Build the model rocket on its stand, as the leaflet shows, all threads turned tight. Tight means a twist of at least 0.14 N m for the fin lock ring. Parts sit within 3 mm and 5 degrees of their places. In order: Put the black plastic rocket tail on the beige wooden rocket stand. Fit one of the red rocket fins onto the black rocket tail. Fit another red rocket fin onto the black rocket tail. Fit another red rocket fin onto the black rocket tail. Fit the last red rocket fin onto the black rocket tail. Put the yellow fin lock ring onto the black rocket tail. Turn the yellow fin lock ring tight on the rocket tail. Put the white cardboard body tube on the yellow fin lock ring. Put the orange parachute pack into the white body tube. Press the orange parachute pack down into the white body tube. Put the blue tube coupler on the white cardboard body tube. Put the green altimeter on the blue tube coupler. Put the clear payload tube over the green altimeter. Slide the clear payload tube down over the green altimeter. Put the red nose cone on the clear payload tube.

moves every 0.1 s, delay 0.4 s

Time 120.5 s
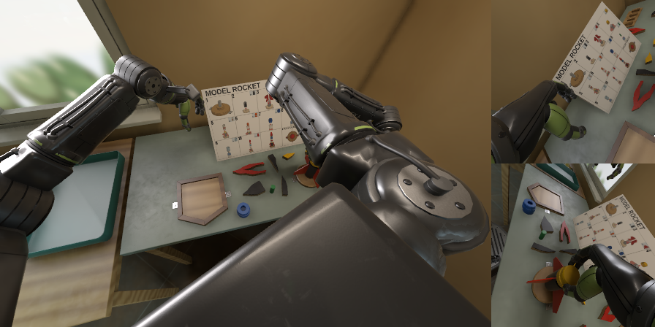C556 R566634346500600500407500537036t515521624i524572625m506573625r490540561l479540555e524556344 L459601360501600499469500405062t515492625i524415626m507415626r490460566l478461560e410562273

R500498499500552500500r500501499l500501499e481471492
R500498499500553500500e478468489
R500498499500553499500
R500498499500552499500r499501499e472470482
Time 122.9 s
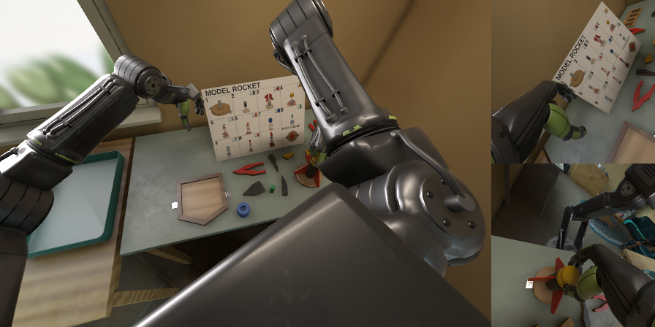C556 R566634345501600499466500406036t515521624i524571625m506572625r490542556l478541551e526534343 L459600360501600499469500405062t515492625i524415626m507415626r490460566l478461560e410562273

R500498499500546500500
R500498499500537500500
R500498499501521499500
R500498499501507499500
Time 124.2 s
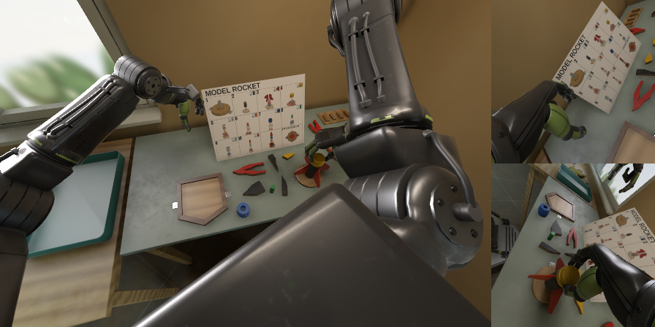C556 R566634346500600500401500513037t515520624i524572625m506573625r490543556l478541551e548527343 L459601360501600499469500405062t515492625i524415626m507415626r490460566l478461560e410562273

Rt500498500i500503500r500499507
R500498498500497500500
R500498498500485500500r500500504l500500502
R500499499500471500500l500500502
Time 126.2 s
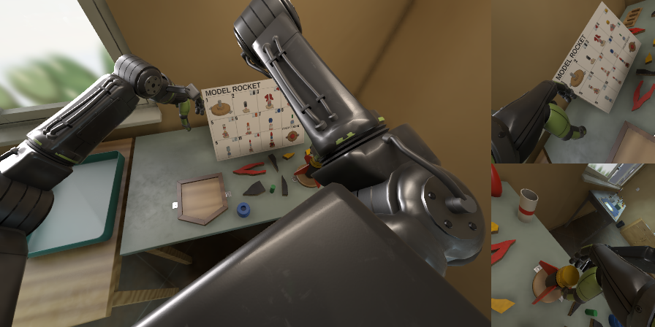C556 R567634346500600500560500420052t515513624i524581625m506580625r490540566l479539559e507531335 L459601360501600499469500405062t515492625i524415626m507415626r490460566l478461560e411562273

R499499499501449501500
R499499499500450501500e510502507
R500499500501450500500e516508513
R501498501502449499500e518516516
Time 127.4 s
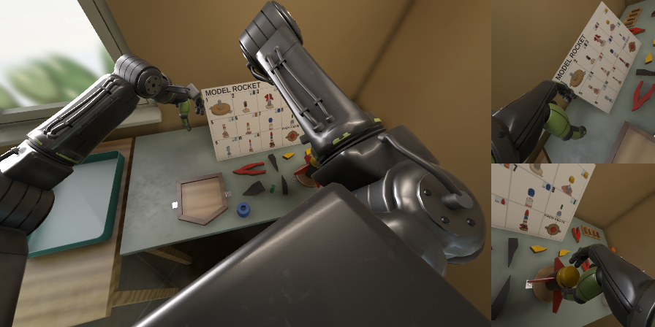C556 R566634346501600500518500598052t515513624i524581625m506580625r490540566l479539559e511538339 L459600360501600499469500405062t515492625i524415626m507415626r490460566l478461560e411562273

R500498499500479501500
R500499499500493500500
hold
hold
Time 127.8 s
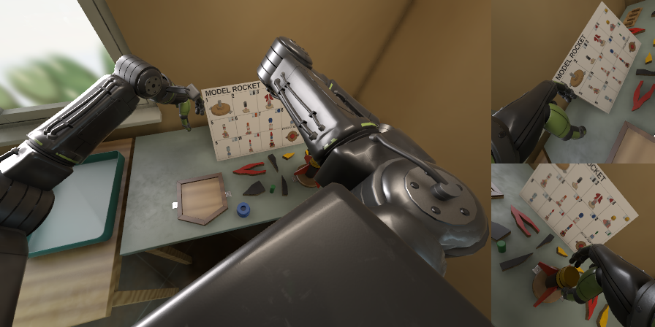C556 R566634346501600500447500585052t515513624i524581625m506580625r490540566l479539559e520551343 L459601360501600499469500405062t515492625i524415626m507415626r490460566l478461560e410562273

Rt500505500i500495500m500495500
hold
Rt500505500i500495500m500495500
Rt500504500i500495500m500495500
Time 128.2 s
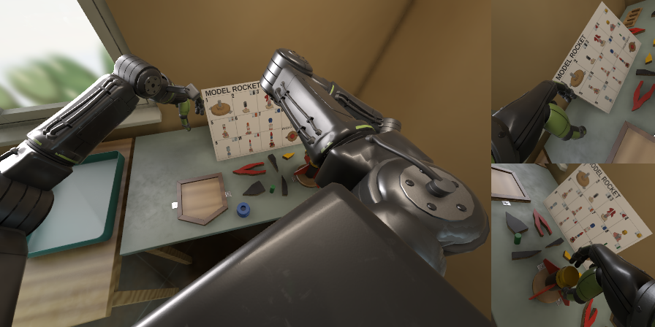C556 R566634346500600500432500573052t515513624i524581625m506580625r490540566l479539559e521555343 L459600360501600499469500405062t515492625i524415626m507415626r490460566l478461560e410562273

Rt500504500i500495500m500495500
Rt500499500i500495500m501500500
Rt500504499i499499500m500498499
Rt501514498i499496499m500494498r500500498l500500498
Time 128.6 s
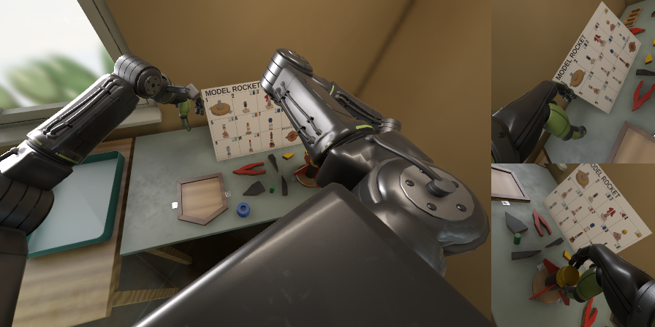C556 R566634346500600500432500574042t515518624i524575625m506575625r490540566l479539559e521555343 L459601360501600499469500405062t515492625i524415626m507415626r490460566l478461560e410562273

Rt502522495i499492498m500491497r500500497
Rt502522495i499490498m500489497r500500497l501500497
R500498499500503500500t501521495i499489497m499488496r500500497
R500498499500516500500i499489498r500500497l501501498
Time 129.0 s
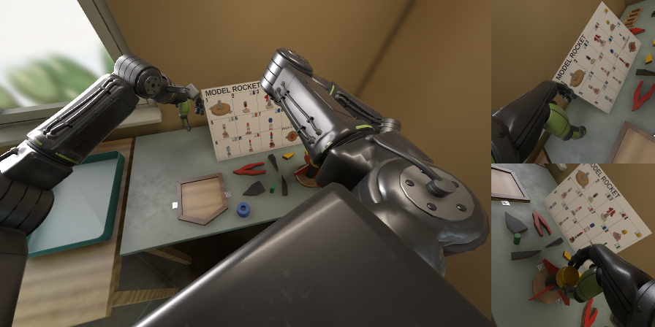C556 R566634346500600500432500574040t515518624i524572625m506573625r490540566l479539559e521555343 L459601360501600499469500405062t515492625i524415626m507415626r490460566l478461560e410562273

R500498499500531500500r500500497l500500498e493481498
R500498499500543500500m500488497r500500497l500500498
R501498499500550499500e481469493
R501498499500553499500t502521495r500501497l500501498e478465490
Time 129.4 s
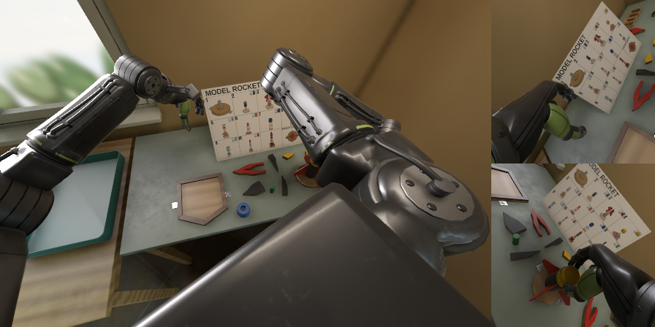C557 R566634346500600500436500577037t515520624i524572625m506573625r490540562l479540556e521555343 L459601360501600499469500405062t515492625i524415626m507415626r490460566l478461560e410562273

R500498499500553500500
R500498499499554500500e473466482
R501498498499554500500r500501499l500501499
R501498498500554499500e478473481
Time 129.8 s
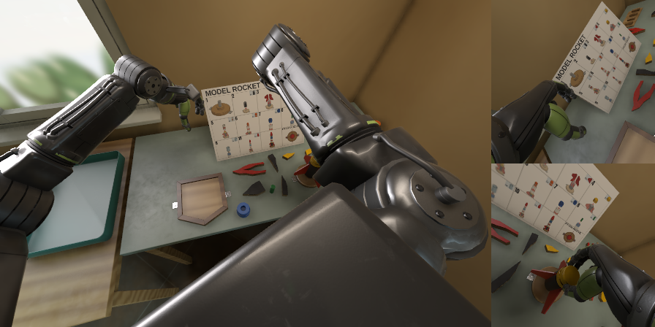C556 R567634346500600500497500600036t515520624i524571625m506572625r490540559l479540553e516545342 L459601360501600499469500405062t515492625i524415626m507415626r490460566l478461560e410562273

R501498499499553499500
R501498499499553500500r499501499
R500498498500553501500
R499498498500553500500
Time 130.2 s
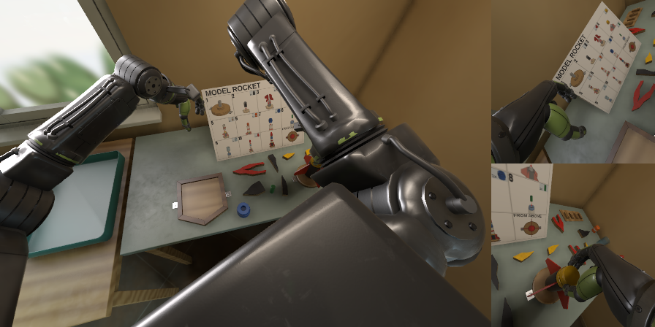C556 R567634346500600501571500570036t515520624i524571625m507572625r490541557l478541552e506531335 L459601360501600499469500405062t515492625i524415626m507415626r490460566l478461560e411562273

R499498498499554500500
R500498498499554501500
R500498499500553501500
R500498499500553501500
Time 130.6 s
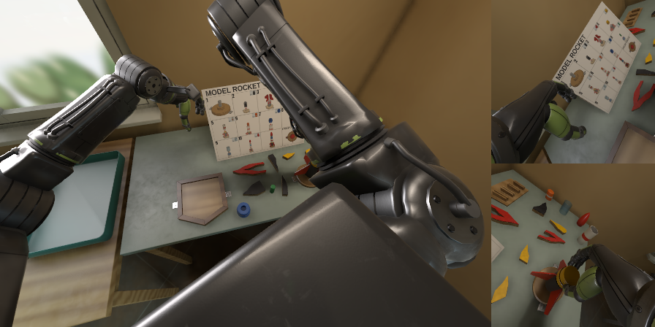C556 R568634346500600502600500497036t515520624i524571625m507572625r490542556l478542551e500526330 L459601360501600499469500405062t515492625i524415626m507415626r490460566l478461560e411562273

R500498498500553501500
R500498498500553501500e540505519
R500498499501553500500
R500498499501554500500
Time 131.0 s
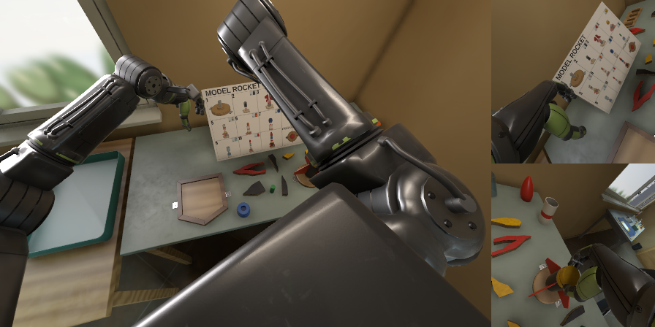C556 R567634345501600501566500425037t515520624i524571625m507572625r489542556l478542551e502532333 L460601360501600499469500405062t515492625i524415626m507415626r490460566l478461560e411562273

R500498498501554501500
R500498499501553501500
R499498499501554500500
R499498499501553499500e535490502
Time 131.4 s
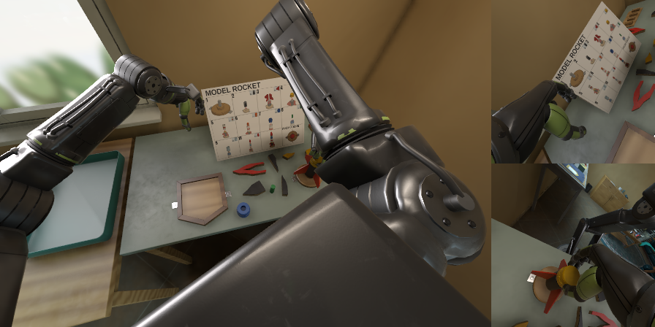C556 R567634345502600500492500400037t515520624i524571625m507572625r489542556l478542551e517534341 L459600360501600499469500405062t515492625i524415626m507415626r490460566l478461560e410562273

R500498499501553499500
R500499499501554500500
R500499499501552500500
R500498499501547499500
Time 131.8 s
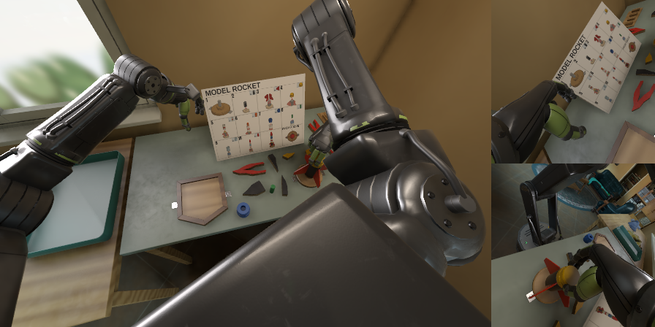C556 R566634345501600499422500438037t515520624i524571625m507572625r489542556l478542551e534534344 L459600360501600499469500405062t515492625i524415626m507415626r490460566l478461560e410562273

R500498499500538499500
R500498499500522499500t503521495r500501499
hold
hold
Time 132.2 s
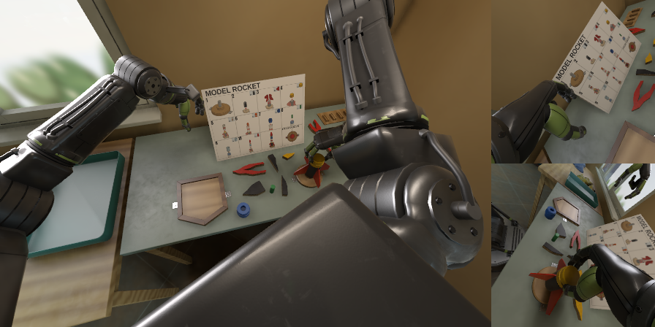C556 R566635346500600499401500512036t515520624i524571625m507572625r489542556l478542551e546528343 L459601360501600499469500405062t515492625i524415626m507415626r490460566l478461560e410562273

hold
R500498498500500500500
Rt501511498i499495499m500494498
Rt500499500i500499500m500499500
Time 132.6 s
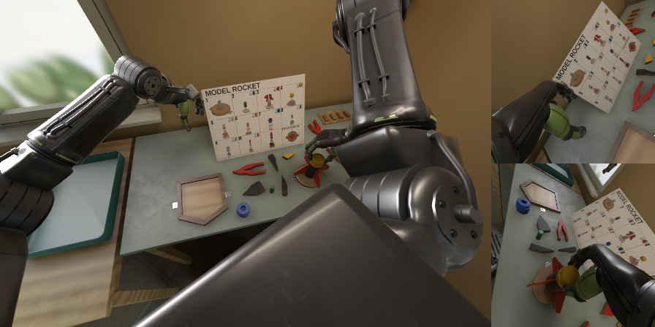C556 R566635346500600499408501539036t515520624i524571625m507572625r490543556l478542551e549525342 L459601360501600499469500405062t515492625i524415626m507415626r490460566l478461560e410562273

Rt500498500i500502500m500502500
Rt500497500i500504500m500504500
Rt500494500i500509500m500508500r500499502l500499502
Rr501497503l500498504
Rt500498500i500504500r500498506l500499503
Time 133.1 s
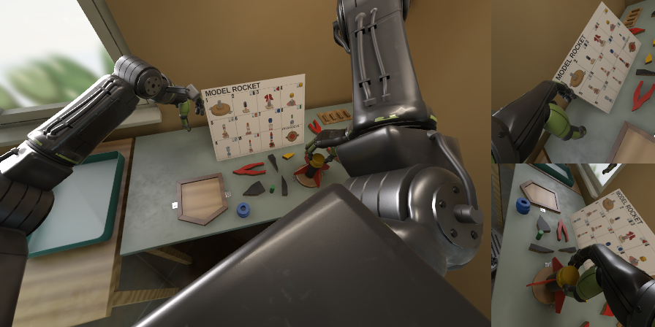C556 R566635346500600499408500539038t515519624i524572625m507572625r490543556l478542551e550525342 L459601360501600499469500405062t515492625i524415626m507415626r490460566l478461560e410562273

Rm500501500r500499504l501498503
R500499499501492500500l501498503
R500499499501477500500i499500500r500500502l501499503
R500499499501462500500r500500502
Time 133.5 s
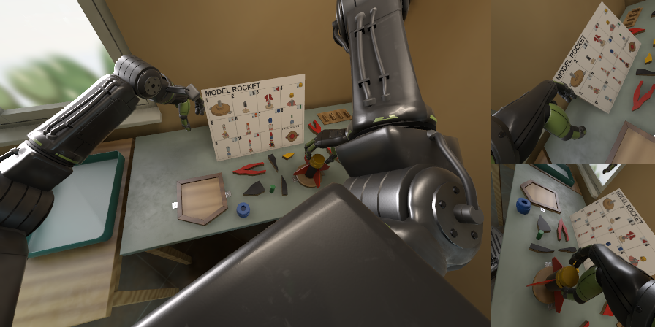C556 R566635346500600499408501539052t515513624i524580625m507580625r490541558l478540553e549525342 L459601360501600499469500405062t515492625i524415626m507415626r490460566l478461560e410562273

R500499498500452500500r500500502
R500499498500449500500r500500502l500500501
R500498498500447500500r500500502l500500501
R500498498500447500500r500500502
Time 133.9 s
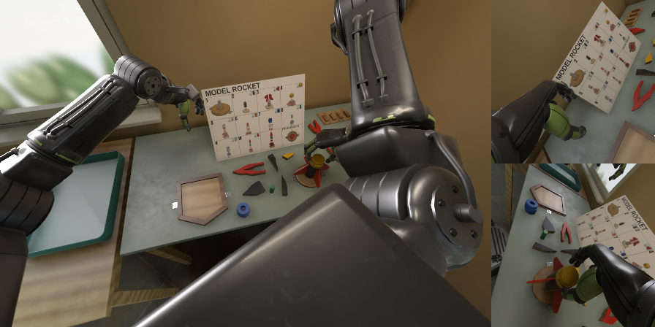C556 R566635346500600500403500524053t515513624i524581625m507581625r490540562l479538557e548526343 L459601360501600499469500405062t515492625i524415626m507415626r490460566l478461560e410562273

R500499498500447499500l500501501
R500499498500447499500
R500498499500447500500
R500498499500448500500
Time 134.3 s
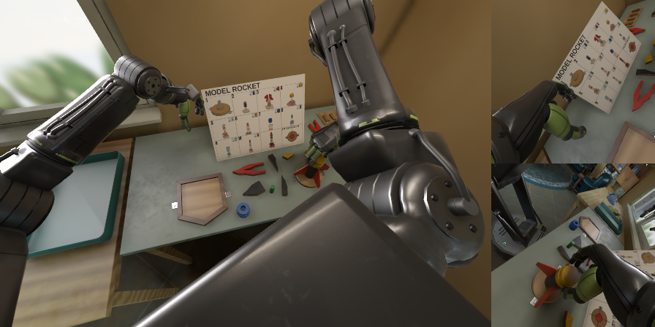C557 R566635346500600500413500450053t515513624i523581625m507581625r490540565l479538559e539532344 L459601360501600499469500405062t515492625i524415626m507415626r490460566l478461560e410562273

R501499499500447499500e461498487
R501499499500447499500
R500498499500447500500
R500498499500447500500
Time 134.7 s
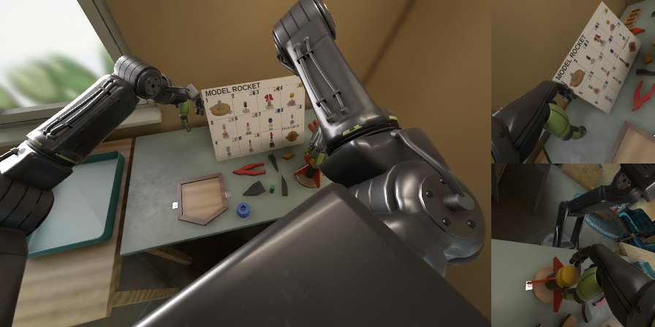C557 R566635345500600500476500403053t515513624i523581625m507581625r490540566l478539560e523535342 L459601360501600499469500405062t515492625i524415626m507415626r490460566l478461560e410562273

R500499498500447499500e475489483
R501499499500448499500e486484487
R500499499500448500500
R499499499501447500500
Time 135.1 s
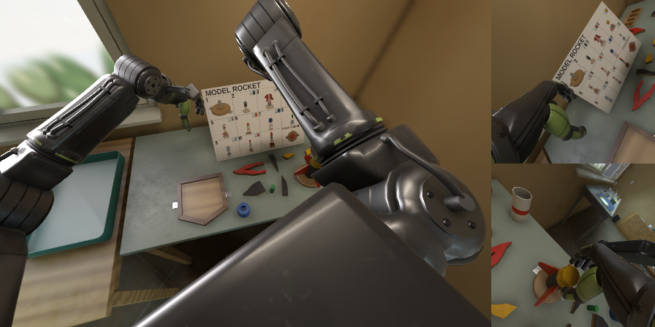C556 R567634346500600500554500416053t515513624i523581625m507581625r490540566l478539560e507533336 L459601360501600499469500405062t515492625i524415626m507415626r490460566l478461560e411562273

R499499499501448500500
R499499500501447500500e507503506
R500499500501447500500
R501498500501447500500e516518516
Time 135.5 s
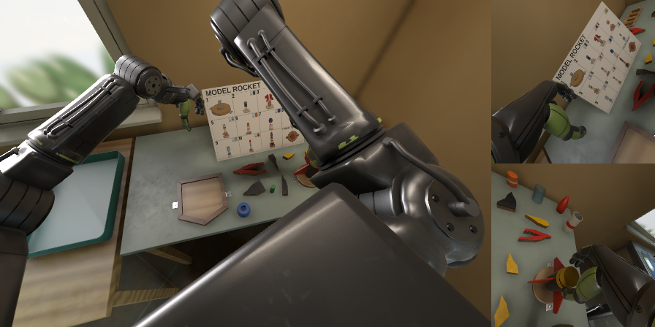C556 R567634346500600499598500481053t515513624i523581625m507581625r490540566l478539560e500527330 L460601360501600499469500405062t515492625i524415626m507415626r490460566l478461560e411562273

R500499499501448500500e519526518
R500499499501448500500
R500499499501447500500e525535517
R500498499501450501500
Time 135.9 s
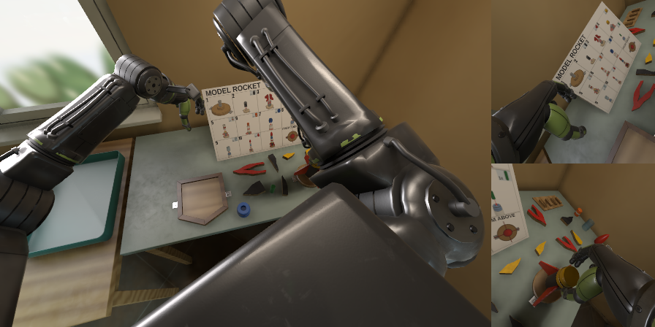C556 R567634346500600500582500558053t515513624i523581625m507581625r490540566l478539560e502528332 L460601360501600499469500405062t515492625i524415626m507415626r490460566l478461560e411562273

R502498499501456501500e522529511
R502498499500470500500
R501499499500486500500
hold
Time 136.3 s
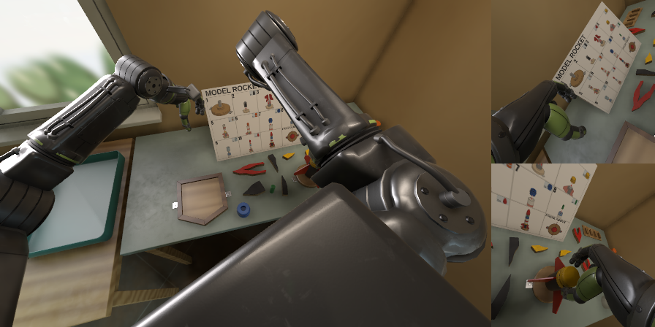C556 R566635346501600500516500599053t515513624i523581625m507581625r490540566l478539560e511541339 L459601360501600499469500405062t515492625i524415626m507415626r490460566l478461560e411562273

hold
hold
hold
hold
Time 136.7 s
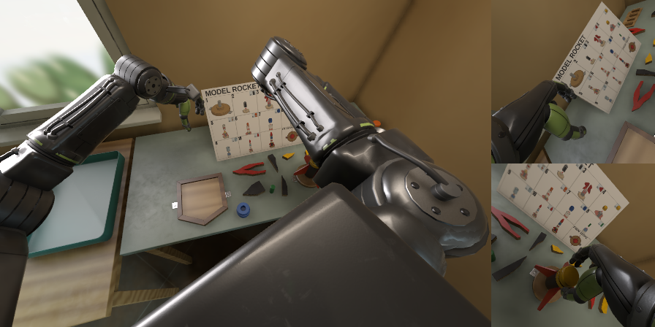C556 R566635346500600499470501595053t515513624i523581625m507581625r490540566l478539560e516550342 L459601360501600499469500405062t515492625i524415626m507415626r490460566l478461560e410562273

R501499500
hold
hold
R500498498
hold
